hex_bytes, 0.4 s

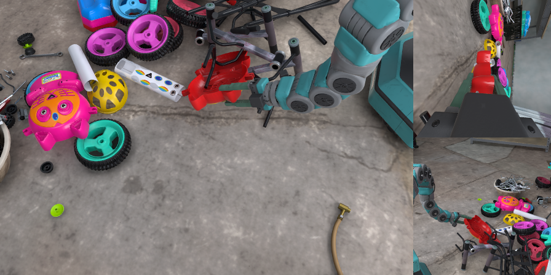R 19 801 627, -81 46 36, -31 -86 39, 41. Camera 963, -4 85 52, 100 5 0

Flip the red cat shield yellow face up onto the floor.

8548037D177B82A86B9CB
